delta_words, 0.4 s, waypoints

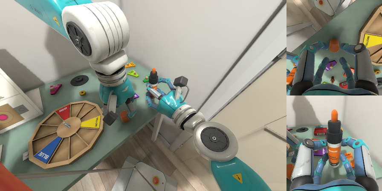R 36 236 242, -48 13 87, 66 70 27, 36, tips 0 -25 122, 25 0 122, 0 25 122, -26 0 122. L -66 261 169, 0 100 0, -64 0 -77, 40, tips 0 26 123, 26 0 123, 0 -27 123, -27 0 123. Base. Head 23 49. Camera 1109, 0 75 66, 100 0 0

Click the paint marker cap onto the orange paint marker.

R right 0 close 15t500520490i467506480m503467480r531506481 L down 44 tipaway 0 close 1t500501500i500500500m500500500r500500500 B500500500
